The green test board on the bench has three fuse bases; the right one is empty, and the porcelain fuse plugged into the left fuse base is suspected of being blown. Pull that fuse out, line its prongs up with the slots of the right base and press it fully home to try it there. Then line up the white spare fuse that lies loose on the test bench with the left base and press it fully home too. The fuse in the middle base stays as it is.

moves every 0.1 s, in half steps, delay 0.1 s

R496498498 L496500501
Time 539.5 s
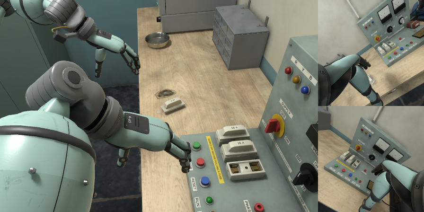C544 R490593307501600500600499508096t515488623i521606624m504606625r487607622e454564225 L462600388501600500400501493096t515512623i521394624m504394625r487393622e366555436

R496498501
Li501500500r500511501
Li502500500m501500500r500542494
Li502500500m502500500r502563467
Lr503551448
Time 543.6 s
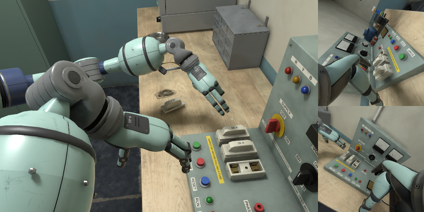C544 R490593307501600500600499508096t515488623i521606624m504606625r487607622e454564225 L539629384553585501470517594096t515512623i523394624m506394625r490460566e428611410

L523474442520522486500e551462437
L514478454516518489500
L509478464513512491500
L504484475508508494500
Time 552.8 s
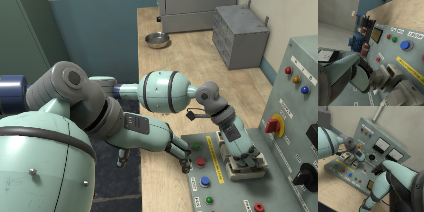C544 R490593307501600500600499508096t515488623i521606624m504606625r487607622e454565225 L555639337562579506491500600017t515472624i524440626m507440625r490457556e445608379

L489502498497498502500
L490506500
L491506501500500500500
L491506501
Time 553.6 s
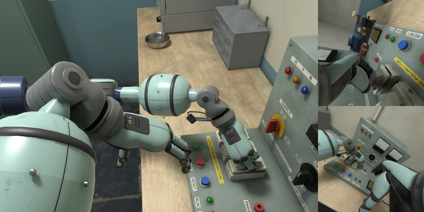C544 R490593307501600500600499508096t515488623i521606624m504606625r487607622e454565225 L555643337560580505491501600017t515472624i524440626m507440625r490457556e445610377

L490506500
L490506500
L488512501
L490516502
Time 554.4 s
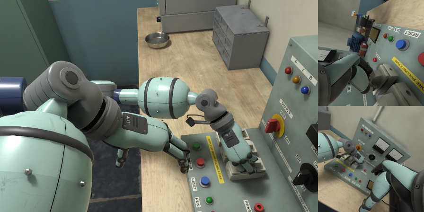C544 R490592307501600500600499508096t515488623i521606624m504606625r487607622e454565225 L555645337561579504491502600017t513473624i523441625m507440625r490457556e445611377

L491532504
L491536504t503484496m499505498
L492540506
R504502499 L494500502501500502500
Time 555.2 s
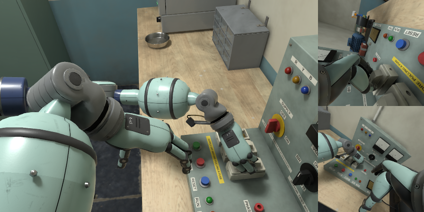C544 R491593307500600500600500508096t515488623i521606624m504606625r487607622e454565225 L555645337561579504491502600017t514473625i523441625m506441625r490457556e445612378

Lt501485496
L491502501501500502500
L490498502
L490496502501500502500
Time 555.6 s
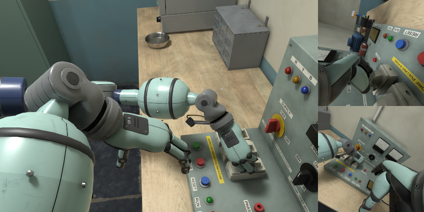C544 R490593307501600500600499508096t515488623i521606624m504606625r487607622e454565225 L555645337561579504491502600017t514473625i523441625m506441625r490457556e445612377

L491492501
L491490501
Lt500486497i499506498
hold
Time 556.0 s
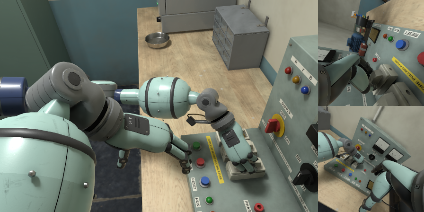C544 R490593307501600500600499508096t515488623i521606624m504606625r487607622e454565225 L555645337560580504491501600017t515473624i523440625m506440625r490457556e445611377

hold
Lt499490497i500505498m500505498
L491494501t500497499i500501499m500501499
L491492501t500501500i500499500m500499500
L488486501
L488470501t500501500i500499500m500499500
L490456502500498500500i500501500m500501500
L486446508t500502500i500498500m500498500
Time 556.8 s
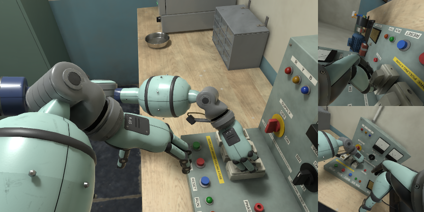C544 R491593307501600500600499508096t515488623i521606624m504606625r487607622e454565225 L555643337560580504491501600021t515474625i523438625m506439625r490457556e445610377

L478448520500496500500t500505500i500493500m500493500r500501502
L465466548500492500500t500507500i500489500m500489500r500501505
L451488573500490500500t500509499i500488500m500488500r500502508
L447500588500490500500t500505499r500502506
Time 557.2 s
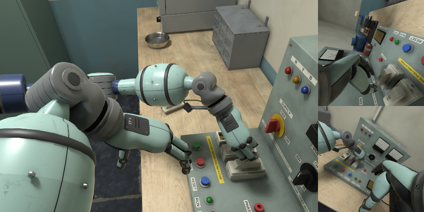C544 R490593307501600500600499508096t515488623i521606624m504606625r487607622e454565225 L551633342560580506488501599031t515479625i523432625m506432625r490458558e443608385

L445502589500490500500t500502500m500495500r500501505e464514564
L444504588500488500500i500498500e459512563
L443504586500488500500r500500502e458512556
L444502588500488500500
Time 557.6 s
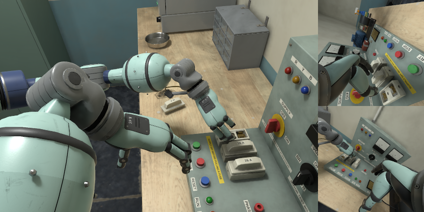C544 R490593307501600500600499508096t515488623i521606624m504606625r487607622e454565225 L540634362560579512479501598044t514483624i523424625m506424625r490460565e432613404

L445502589500488500500
L444502590500488500500
L444504588500488500500
L444502588500488500500
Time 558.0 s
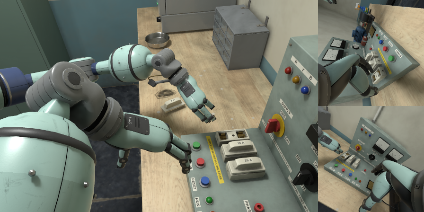C544 R490593307501600500600499508096t515488623i521606624m504606625r487607622e454565225 L529635381559579517471501596045t515483625i523424625m506423625r490460566e418615419

L444502588500490500500
L444508590502488499500
L446516587500488500500
L450528579500490500500
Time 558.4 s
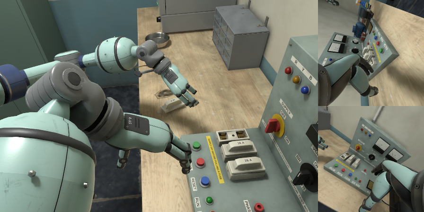C544 R490593307501600500600499508096t515488623i521606624m504606625r487607622e454565225 L517636401558579523462500593045t515483625i523424625m506423625r490460566e403614430

L456536567500492500500e470500513
L460548562500492500500e472502509
L463550555500492500500
L469544543503494500500
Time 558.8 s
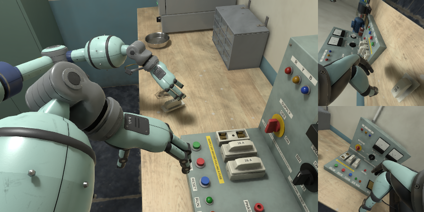C544 R490593307501600500600499508096t515488623i521606624m504606625r487607622e454565225 L508644417556579527456501590045t515483625i523424625m506423625r490460566e390612436

R496500501 L477530530502496499500
L489514515
hold
hold
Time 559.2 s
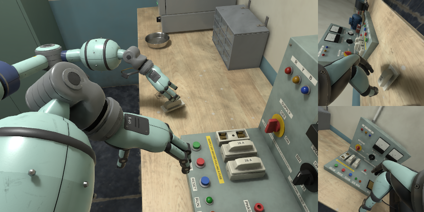C544 R490593307501600500600499508096t515488623i521606624m504606625r487607622e454565225 L503651424555578529453500588045t515483625i523424625m506423625r490460566e384612438

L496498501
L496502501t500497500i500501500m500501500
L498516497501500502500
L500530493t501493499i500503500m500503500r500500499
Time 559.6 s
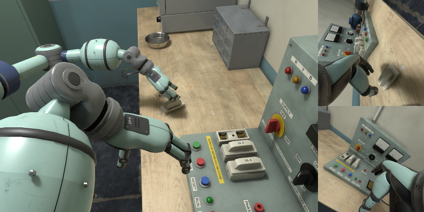C544 R490593307501600500600499508096t515488623i521606624m504606625r487607622e454565225 L504652424555578529453500588043t515482625i523424625m506424625r490460566e384612438

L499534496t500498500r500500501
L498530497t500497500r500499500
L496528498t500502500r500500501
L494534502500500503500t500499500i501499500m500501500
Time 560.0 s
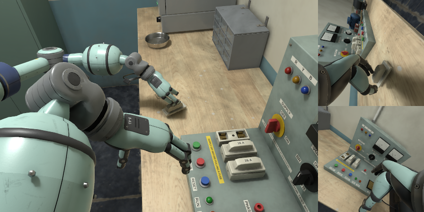C544 R490593307501600500600499508096t515488623i521606624m504606625r487607622e454565225 L504657422555578529453500589036t515478624i522427625m506426625r490460566e385615437

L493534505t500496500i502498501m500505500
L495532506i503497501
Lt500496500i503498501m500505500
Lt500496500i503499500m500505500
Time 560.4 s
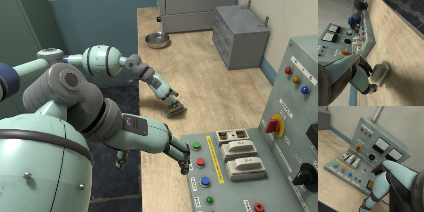C544 R490593306501600500600499508096t515488623i521606624m504606625r487607622e454565225 L504659422556578527454502589034t515475624i521420625m506431625r490460566e385616436

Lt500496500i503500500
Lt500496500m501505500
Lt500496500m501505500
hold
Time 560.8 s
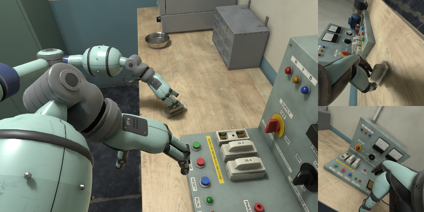C544 R490593306501600500600499508096t515488623i521606624m504606625r487607622e454565225 L504659422556578527454503589029t515470624i521419625m506433626r490460566e385616436

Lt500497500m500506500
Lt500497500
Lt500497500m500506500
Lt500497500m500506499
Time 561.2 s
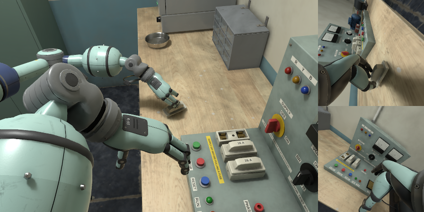C544 R490593306501600500600499508096t515488623i521606624m504606625r487607622e454565225 L504658422556578527454502589024t515467624i521420625m506435626r490460566e385616436

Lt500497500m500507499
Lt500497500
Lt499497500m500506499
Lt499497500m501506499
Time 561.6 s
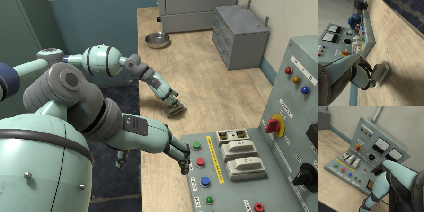C544 R490593306501600500600499508096t515488623i521606624m504606625r487607622e454565225 L504658422556578527454502589018t515463624i521421624m506438626r490460566e385616436

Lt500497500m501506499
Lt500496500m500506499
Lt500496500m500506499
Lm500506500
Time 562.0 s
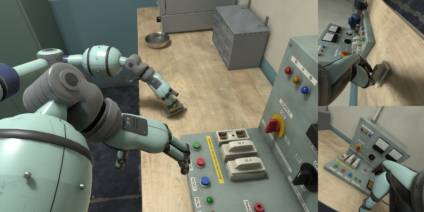C544 R490593306501600500600499508096t515488623i521606624m504606625r487607622e454565225 L504659422556578527454502589014t515459624i521418625m506443625r490460566e385616436

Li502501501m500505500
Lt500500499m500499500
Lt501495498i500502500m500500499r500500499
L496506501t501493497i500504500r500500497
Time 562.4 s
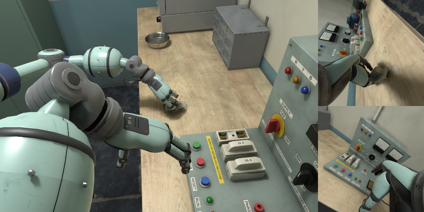C544 R490593307501600500600499508096t515488623i521606624m504606625r487607622e454565225 L504661423555579528454501589012t515458624i523414625m506447625r490460566e385616436

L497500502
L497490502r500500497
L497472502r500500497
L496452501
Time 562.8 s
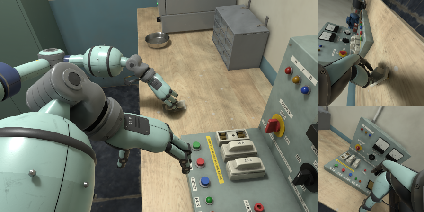C544 R490593307501600500600499508096t515488623i521606624m504606625r487607622e454565225 L504660423554579528454500589008t515455623i523417625m506446624r490460563e386616436

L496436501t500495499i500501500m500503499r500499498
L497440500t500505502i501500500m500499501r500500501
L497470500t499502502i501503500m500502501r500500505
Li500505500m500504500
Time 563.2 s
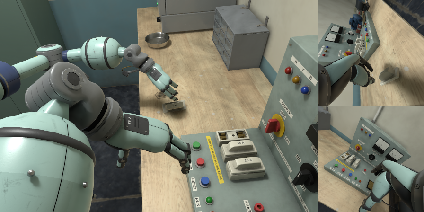C544 R490593307501600500600499508096t515488623i521606624m504606625r487607622e454565225 L504648423554579529454500589009t516456624i524419625m506446625r490460562e386612437

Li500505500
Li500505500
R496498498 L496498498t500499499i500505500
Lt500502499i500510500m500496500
